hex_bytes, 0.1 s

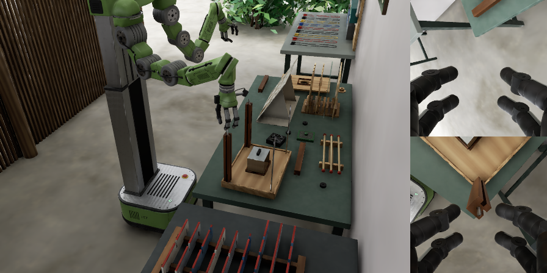R 62 751 1281, 0 100 0, 36 0 -93, 38, tips 18 -27 146, 18 26 146, -18 27 146, -18 -27 146. L 150 732 2393, 42 82 39, -60 57 -56, 46, tips 19 31 147, 18 -31 147, -18 -31 147, -18 31 147. Base. Camera 1085, -2 54 84, 100 4 0

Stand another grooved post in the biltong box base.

8077F488D800800800B36800800800800800800800800800800800800800800800800800800A20800800800800800800800800800800800800800800800
